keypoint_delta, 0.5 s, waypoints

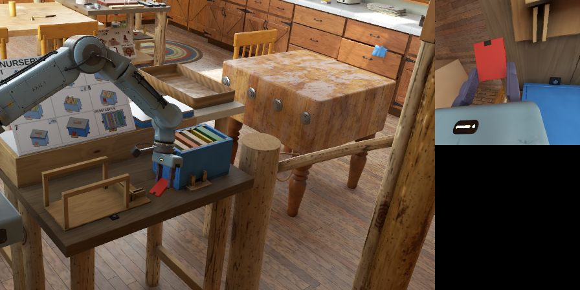R -104 774 1330, -4 95 -32, -67 21 71, 49. Base. Camera 852, 4 43 90, 99 -10 0

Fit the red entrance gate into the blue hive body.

R474486505485498496574505512 B500500500
